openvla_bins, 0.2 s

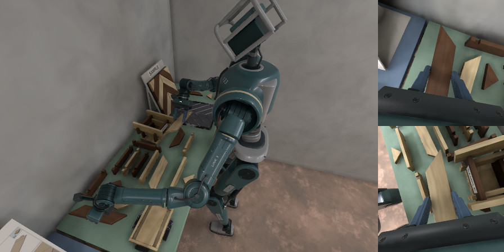R -56 -41 1113, -19 96 22, -88 -26 39, 47. L -381 356 763, -50 58 64, 22 -63 74, 47. Base. Camera 837, -2 -77 -64

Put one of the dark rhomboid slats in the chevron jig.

127 101 157 126 137 134 90 128 128 128 128 128 128 90 128 128 128
